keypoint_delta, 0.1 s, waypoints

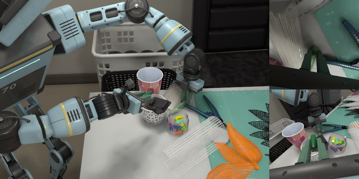R 22 778 936, 64 36 68, 73 1 -68, 18. L 203 941 1093, -12 99 -11, 73 1 -68, 14. Camera 957, -1 62 78, 100 2 0

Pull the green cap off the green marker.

R500502499513498490488498514 L500499500510501490490501509
